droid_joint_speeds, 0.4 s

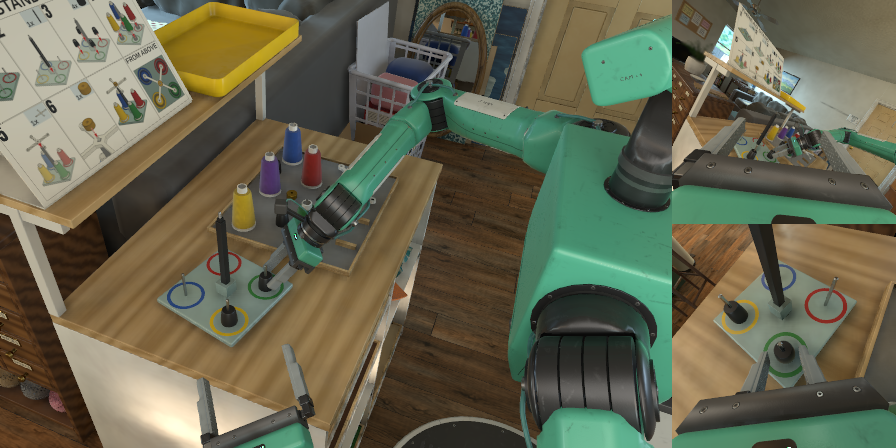R joints 76 37 -99 111 -139 51 55, 600 -49 47, 51 37 -77, 59 -81 0, 43. L joints -27 55 18 128 -25 29 -71, 464 305 249, 62 -76 20, -77 -53 36, 110. Torso joints 593. Base. Camera 243 677 865, 23 -73 -64, -93 -35 7

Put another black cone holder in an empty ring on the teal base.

[0.30, 0.43, -0.05, 0.22, 0.50, -0.24, -0.53, 0.61, 0.00, 0.00, 0.00, 0.00, 0.00, 0.00, 0.00, 0.00, -0.001, 0.000, 0.000, 0.000]
